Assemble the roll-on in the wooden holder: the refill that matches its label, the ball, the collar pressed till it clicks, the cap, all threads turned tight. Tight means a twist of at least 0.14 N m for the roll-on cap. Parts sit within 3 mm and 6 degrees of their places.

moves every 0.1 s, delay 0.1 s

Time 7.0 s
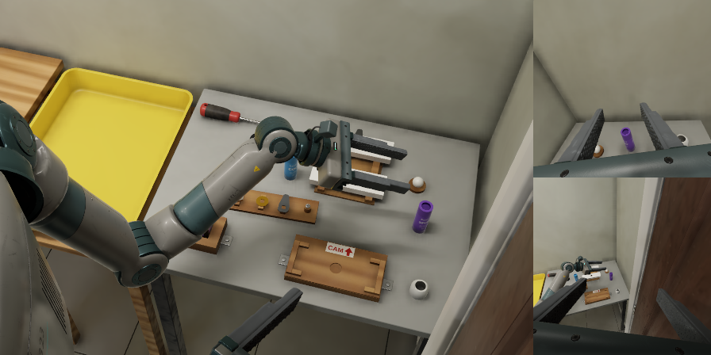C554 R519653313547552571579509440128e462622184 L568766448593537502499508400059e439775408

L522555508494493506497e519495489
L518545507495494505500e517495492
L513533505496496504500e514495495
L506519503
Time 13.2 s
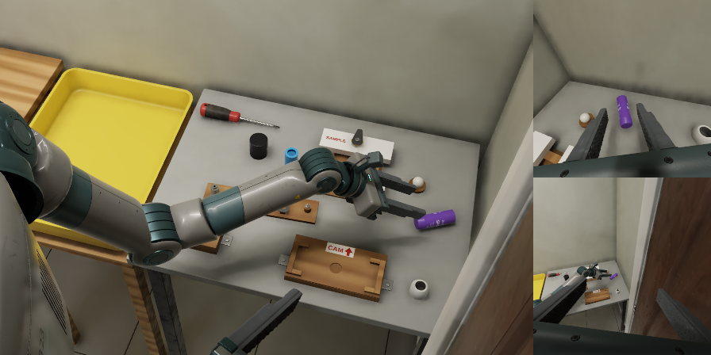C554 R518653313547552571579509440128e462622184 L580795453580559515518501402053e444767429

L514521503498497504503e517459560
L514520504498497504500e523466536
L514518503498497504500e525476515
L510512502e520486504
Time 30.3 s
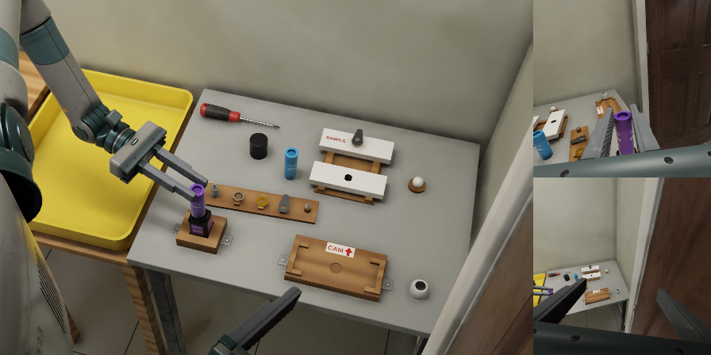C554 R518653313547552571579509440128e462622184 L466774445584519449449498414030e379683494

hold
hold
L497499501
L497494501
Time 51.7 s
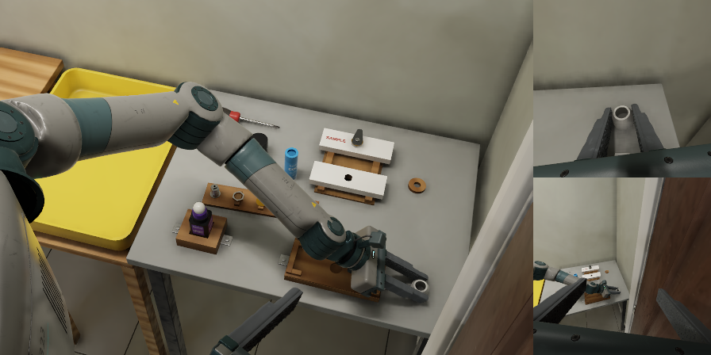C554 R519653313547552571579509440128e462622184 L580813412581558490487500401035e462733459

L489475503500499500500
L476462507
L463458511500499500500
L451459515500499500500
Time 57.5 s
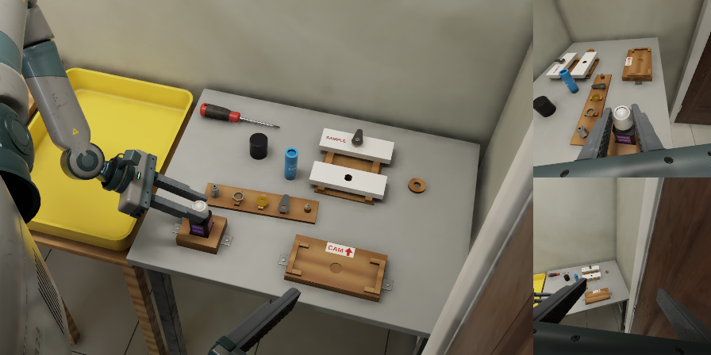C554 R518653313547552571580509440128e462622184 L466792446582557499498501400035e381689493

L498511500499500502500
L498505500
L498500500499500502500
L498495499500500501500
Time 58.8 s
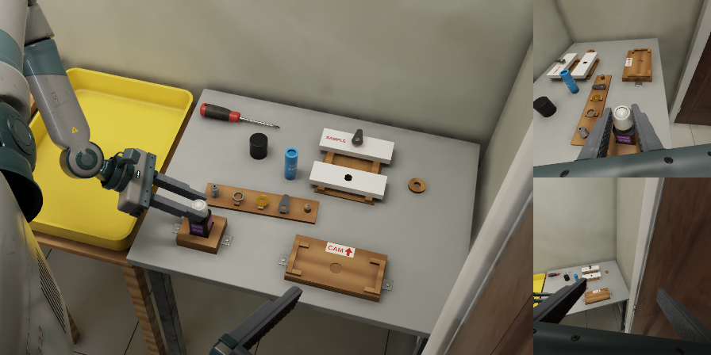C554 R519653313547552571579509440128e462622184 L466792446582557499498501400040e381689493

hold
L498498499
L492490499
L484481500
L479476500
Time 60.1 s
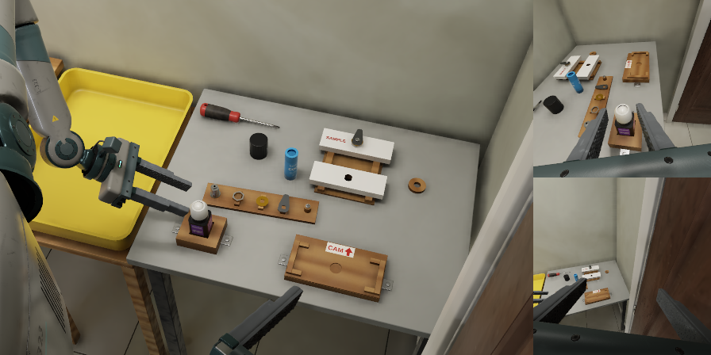C554 R519653313547553571579509440128e462622184 L458784447582558499498500400052e377678493

L509487516491494508500e489475497
L512487520488491510503
L515486524487488512500
L516488526486487513504
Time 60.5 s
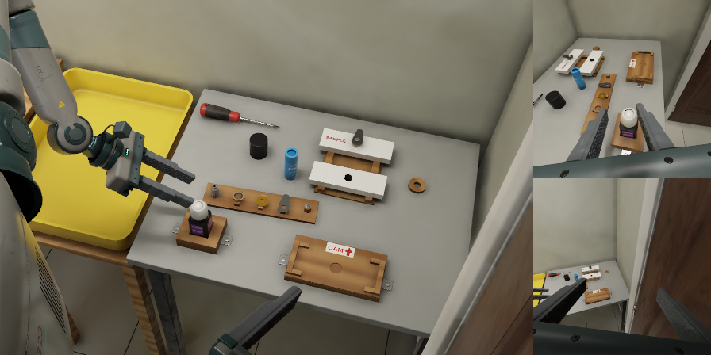C554 R518653313547552571579509440128e462622184 L462780452576565498506490401055e374669492

L517490527487487513500
L518493528487486513500
L517495527488486512500
L517497526489486512500
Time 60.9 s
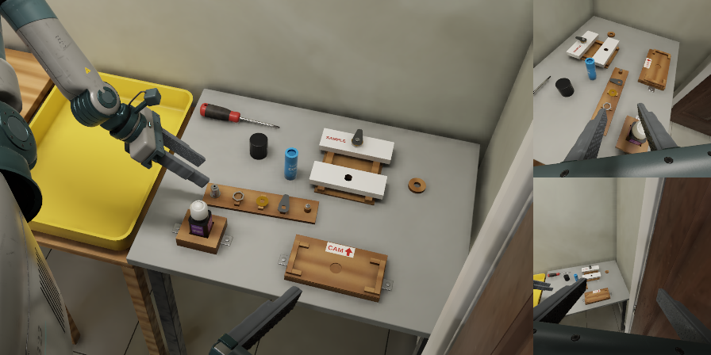C554 R518653313547552571579509440128e462622184 L468777462566575498524476406056e374664492

L516499526490486512503
L517501527490485512500e521494505
L517503527491484512500
L518505527491484512500
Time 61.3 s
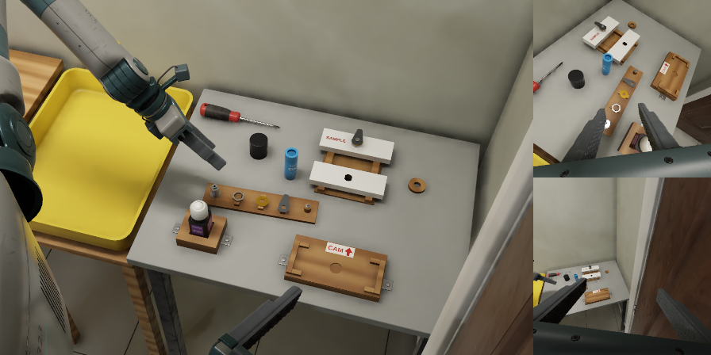C554 R518653313547553571579509440128e462622184 L474777471555584498543470415059e381662493

L518506527491483512500
L518507527492483512500
L517509527492482512503
L516511526493482513500
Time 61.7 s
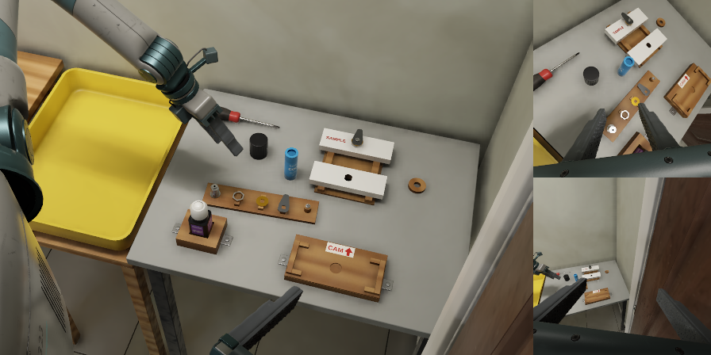C554 R519653313547553571579509440128e462622184 L480780481542591499563470428060e384672495

L515513526493482513500
L515514524494482513500
L515516524495482512500
L515518523497482512500
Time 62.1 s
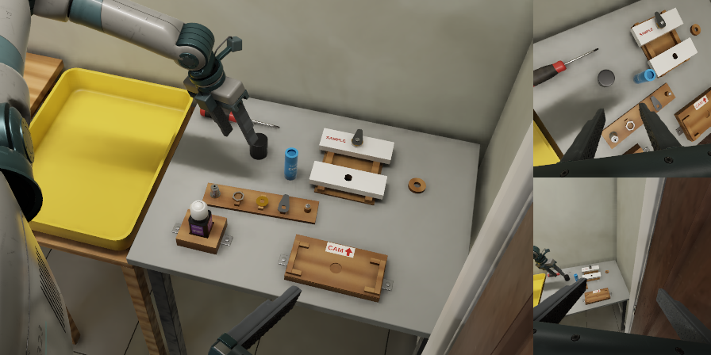C554 R518653313547553571580509440128e462622184 L486785491528596498581476446062e387697493

L514521523498482512503
L513522522499481513500
L512523521499481513500
L511523520500482512500
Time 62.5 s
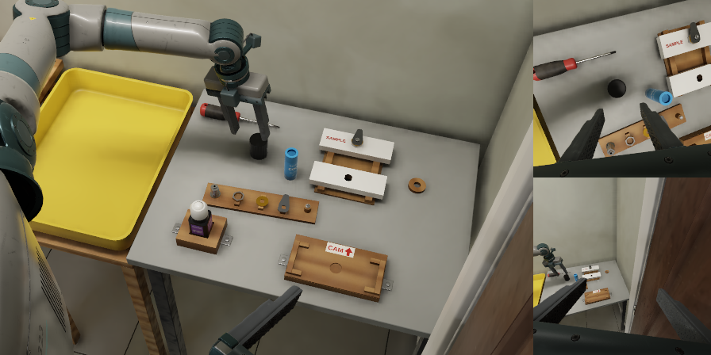C554 R518653313547553571579509440128e462622184 L491792499514599499593487466065e400715489

L509521517501484510500
L506517512501487508500
L503511507501492505500
hold
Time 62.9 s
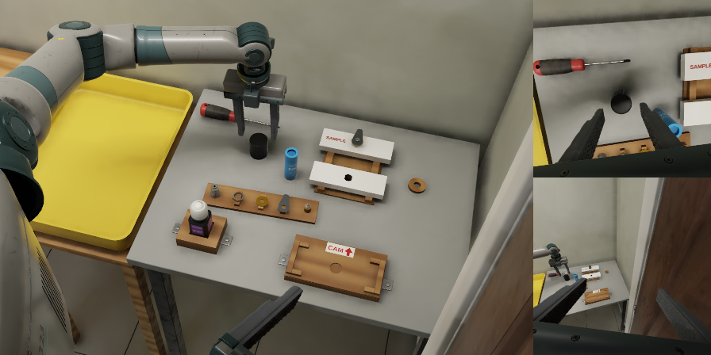C554 R519653313547553571579509440128e462622184 L494800504502600499599498484065e411722486

L499501501501499501500
hold
hold
L499509500
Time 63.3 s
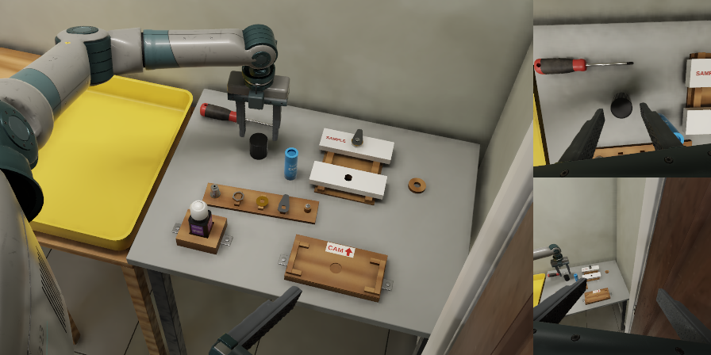C554 R518653313547552571579509440128e462622184 L494800505500600500599500486065e412722486

L499519500501500500500
L499525500
L500521500
L499513500
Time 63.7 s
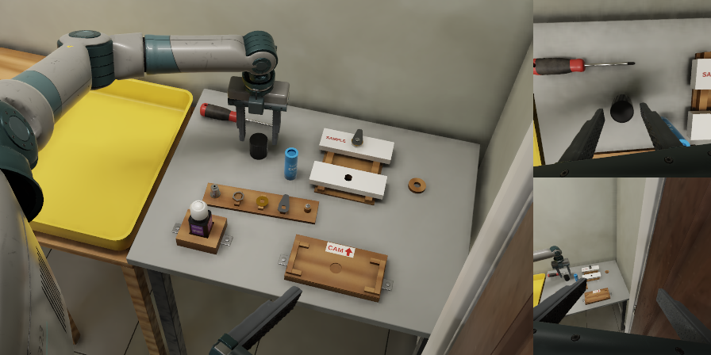C554 R518653313547553571579509440128e462622184 L494807505500600500599500486065e413725484

L499505500
hold
L499499499500500500471
hold
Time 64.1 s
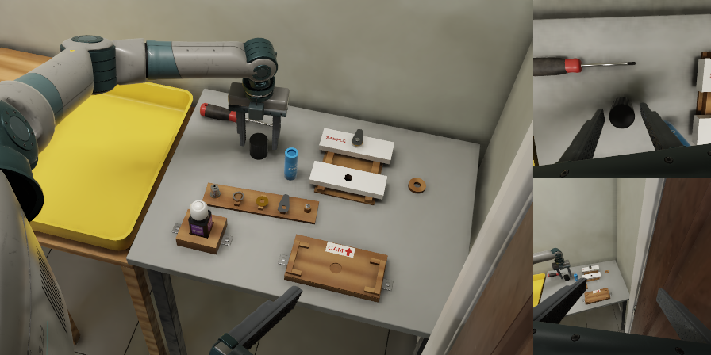C554 R518653313547553571579509440128e462622184 L494809505500600500599500486065e413726484

hold
hold
hold
L499499500500500500493
L499499500500500500504
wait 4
L499488497500495500500
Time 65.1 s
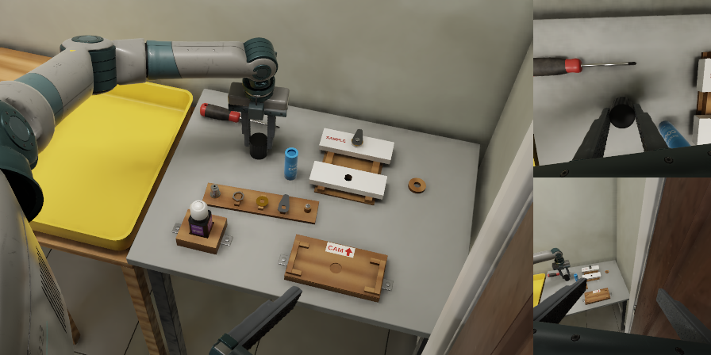C554 R518653313547552571579509440128e462622184 L494809505500600500599500485042e413726483

L497476494500491500500
L493461487500485500500
L487453478500481500500
L482452468500478500500
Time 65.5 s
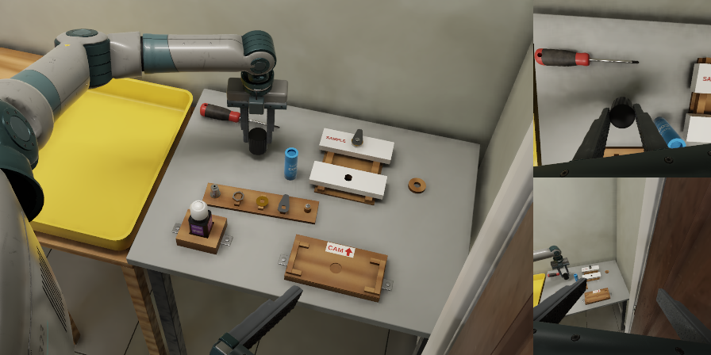C554 R519653313547553571579509440128e462622184 L492799502500600501600500500042e409722486

L479455461500477500500
L476461455499477500500
L474465452499477500500
L473470450499477500500
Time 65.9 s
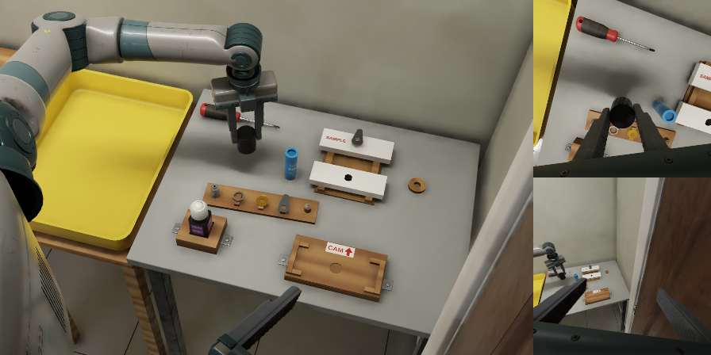C554 R518653313547552571580509440128e462622184 L485785488501600502596499527042e399714489

L472474448499477500500
L471477446499477501500
L470480445499477501500
L470484444499477501500
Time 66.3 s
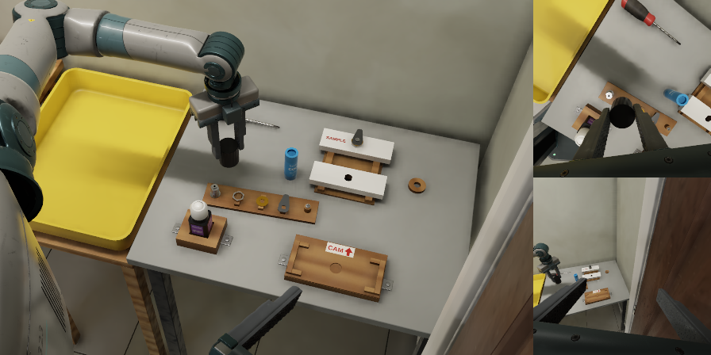C554 R518653313547552571579509440128e462622184 L476777470500600502585499552042e393709491

L470487445499477500500
L471493447499478500500
L474499452499480500500e496516494
L481507464498485500500
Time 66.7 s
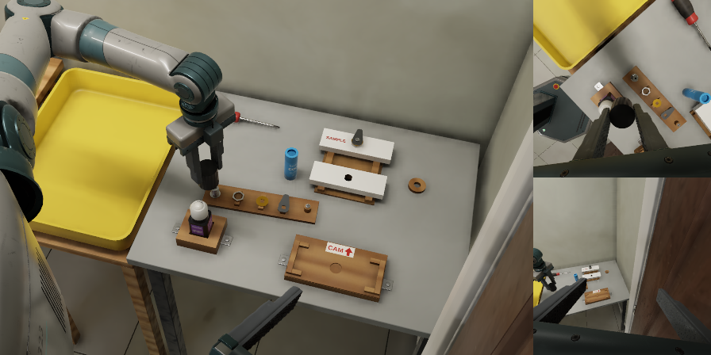C554 R518653313547552571579509440128e462622184 L466774452501600502569498573042e391710490

L488512478499490500500
L495515490
L497515497
L499510500
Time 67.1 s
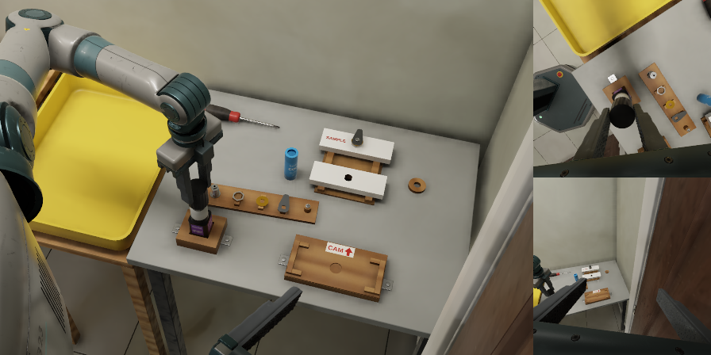C554 R518653313547552571579509440128e462622184 L463778446500600501562499579042e390715488

L499505500
L499501499500500500500
hold
hold
L499501500
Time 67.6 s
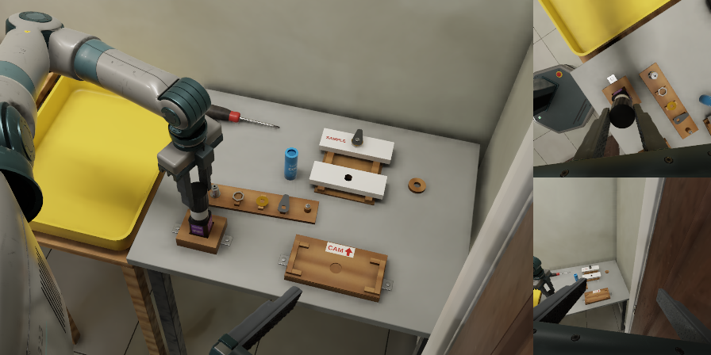C554 R518653313547552571579509440128e462622184 L463780447500600501562499579042e389716488

L499504500499500500500
L499506500499503500500
L498507499499508500500
L499507499500514500500
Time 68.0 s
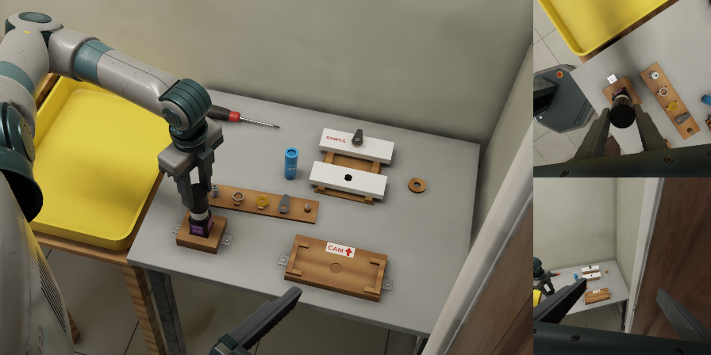C554 R518653313547552571579509440128e462622184 L463782447500600500564500577042e389716488

L499506500500519500500
L500506500500522500500
L499506500500523500500
L499507499500523500500
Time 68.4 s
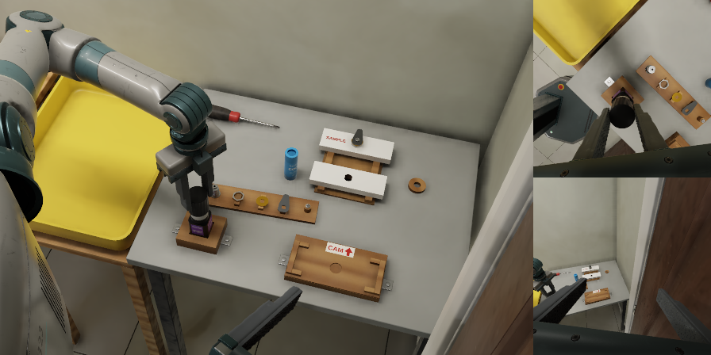C554 R518653313547552571579509440128e462622184 L463784447500600500579501562042e389715488

L499506500500523499500
L499506500500523499500
L499506500500524500500
L499507499500524500500
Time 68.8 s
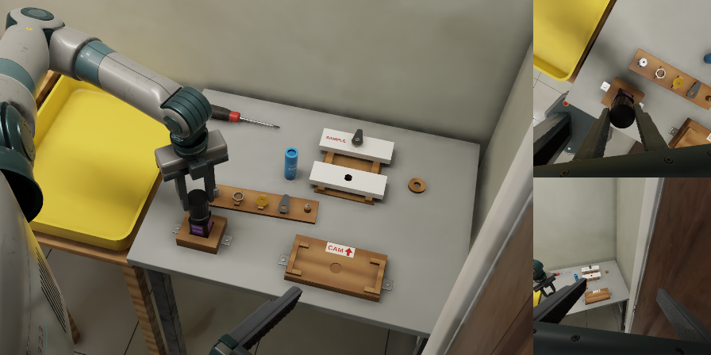C554 R518653313547552571579509440128e462622184 L463787447500600500594500534042e389714488

L500506499500523500500
L500506499500523500500
L500505500500523500500
L499506499500523500500
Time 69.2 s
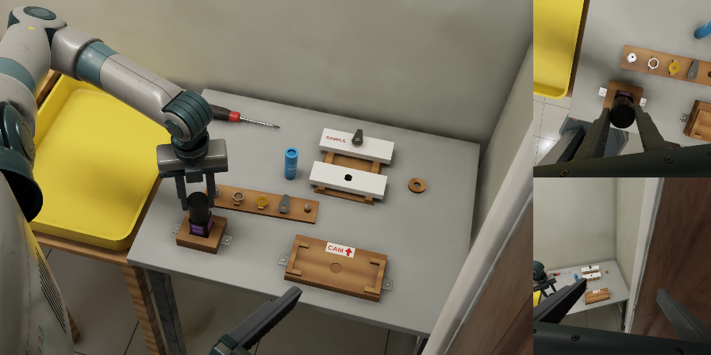C554 R518653313547552571579509440128e462622184 L463788447500600500599500510042e390714489

L499504500500523499500
L499501500500526499500
L499501500500531500500
L499501500500541500500
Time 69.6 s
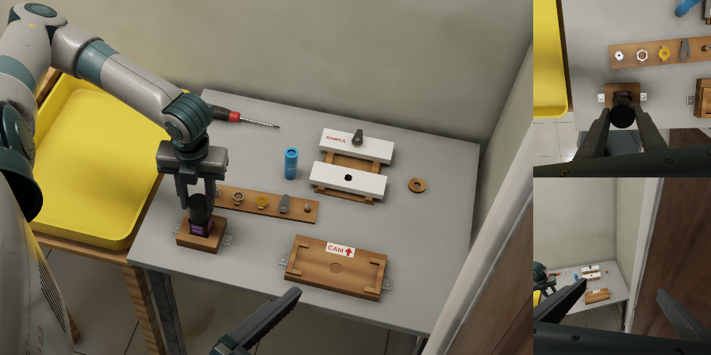C554 R518653313547552571579509440128e462622184 L463790447500600500598500481042e390712489

L499501500500550500500e503496502
L499501500500558500500
L498501500500561499500
L498501500500563499500
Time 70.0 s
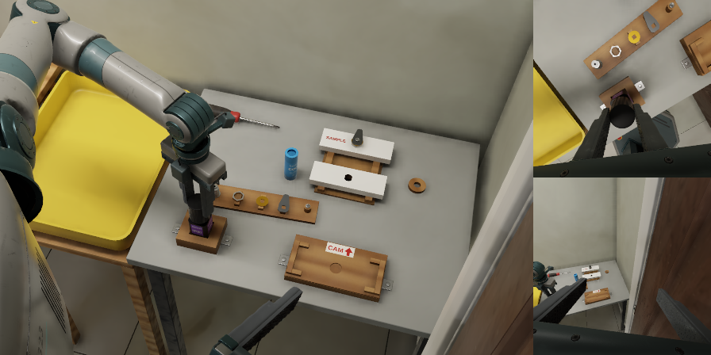C554 R519653313547552571579509440128e462622184 L464790447499600500564500423042e392710490

L498501500500563499500
L499501499500562500500
L499501499500558500500
L499501500500548500500
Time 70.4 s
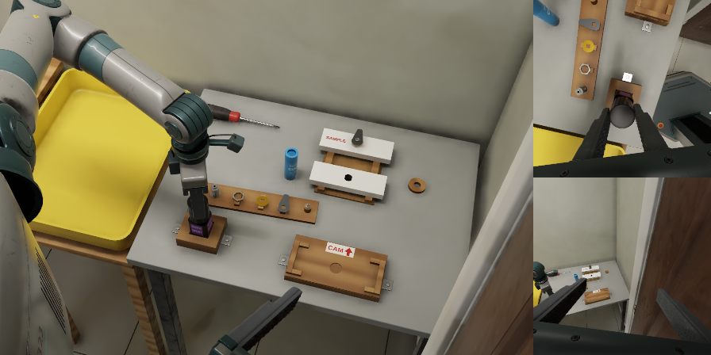C554 R518653313547552571579509440128e462622184 L464790447500600500496500400042e393707491

L498501500500537500500
L498501500500522500500
hold
hold
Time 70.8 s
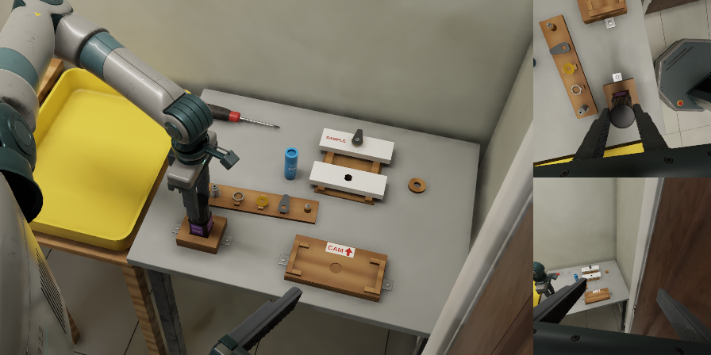C554 R518653313547552571579509440128e462622184 L464790447500600500464500407042e394706492

hold
hold
L498501500500500500511
hold
hold
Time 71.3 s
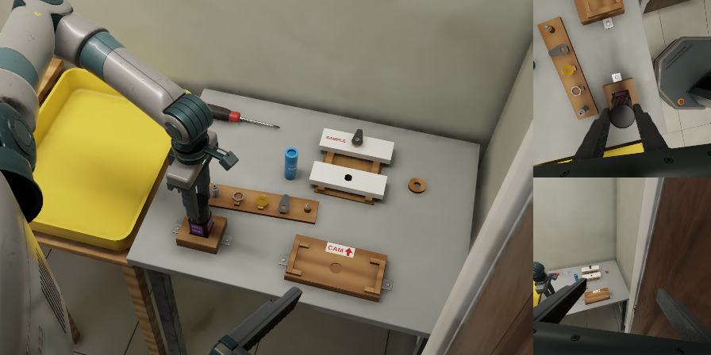C554 R518653313547552571579509440128e462622184 L463790447500600500463500407053e394706492

hold
L500499499500493500500
L500499499500481500500
L500499499500465500500
